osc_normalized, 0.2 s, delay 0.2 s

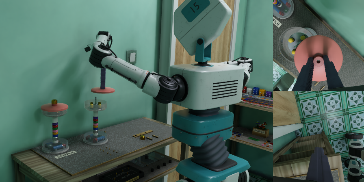R 420 -319 107, 0 0 -100, -98 18 0, 0. L 530 253 296, 0 0 -100, 87 -50 0, 26. Base. Camera -855 1059 621, 78 -58 -21, -59 -81 3

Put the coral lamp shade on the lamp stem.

[0.000, 0.000, 0.000, 0.000, 0.000, 0.000, 0.99, -0.083, 0.135, -0.011, 0.000, 0.000, 0.000, 1.00, 0.000, 0.000, 0.000]
